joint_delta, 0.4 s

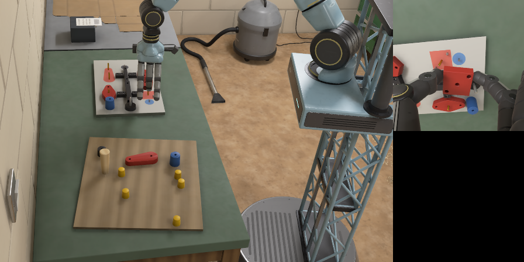R joints 31 43 25 108 -30 36 -81, 680 -134 970, 0 -1 -100, -7 100 -1, 50, tips 0 -38 176, 30 116 165, 0 35 178, -30 108 169. Torso joints 620. Base. Camera 540 1535 2031, -3 -79 -61, -100 -3 9

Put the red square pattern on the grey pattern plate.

R551529511493458491385485t500504499i500501500m500494499r500500500 B500500500
